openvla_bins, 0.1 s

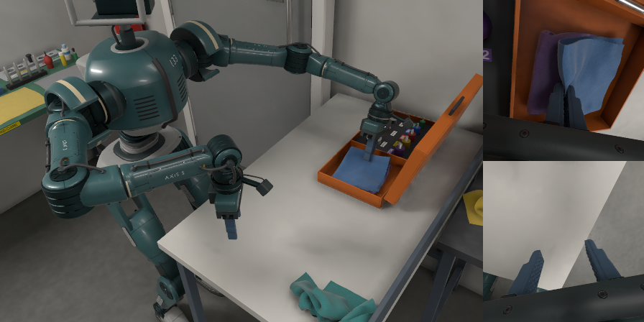R -17 146 970, 9 78 62, -11 63 -77, 60. L 398 -14 1296, -14 91 39, -64 22 -74, 3. Base. Camera 879, -9 -78 -62

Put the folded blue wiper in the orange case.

128 128 128 128 128 128 138 128 128 128 128 128 128 11 128 128 128
